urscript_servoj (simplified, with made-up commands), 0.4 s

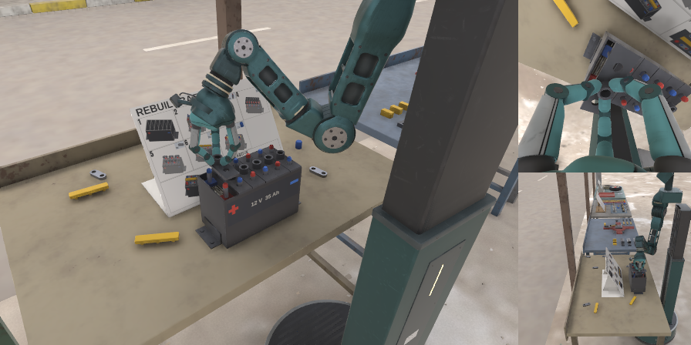R joints -54 7 131 24 -104 154, 239 292 223, 0 -1 -100, 5 -100 1, 15, tips 0 -14 150, 14 8 151, -15 9 152. Torso joints 825. Base. Camera -393 582 664, 69 -44 -57, -54 -84 1
servoj([-0.9402, 0.1143, 2.2908, 0.4247, -1.8108, 2.6896])
rq_move(229)
set_thumb([0.000, -0.014, 0.150])
set_index([0.014, 0.008, 0.151])
set_middle([-0.015, 0.009, 0.152])
set_torso([0.825])
set_base([0.000, 0.000, 0.0000])

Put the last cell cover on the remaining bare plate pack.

servoj([-0.9577, 0.1157, 2.2817, 0.4308, -1.8045, 2.6894])
rq_move(200)
set_thumb([0.000, 0.014, 0.132])
set_index([-0.027, -0.011, 0.114])
set_middle([0.027, -0.013, 0.112])
set_base([0.000, 0.000, 0.0001])
